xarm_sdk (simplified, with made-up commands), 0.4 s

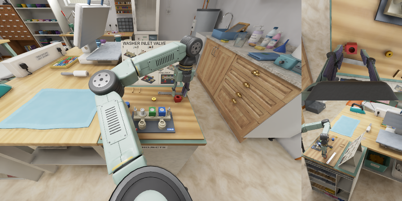R 689 -163 72, 0 0 -100, -16 99 0, 51. Base. Head 0 43. Camera 239 0 434, 73 0 -68, 0 -100 0
arm.set_servo_cartesian([688.8, -163.3, 72.4, -179.7, 0.1, -170.7])
arm.set_gripper_position(358)
base.move(0.0, 0.0, 0.0)
head.move(-0.1, 43.0)

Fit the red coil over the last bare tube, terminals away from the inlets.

arm.set_servo_cartesian([689.5, -162.8, 68.6, -179.7, 0.0, -170.6])
base.move(0.0, 0.1, 0.0)
head.move(-0.2, 43.0)
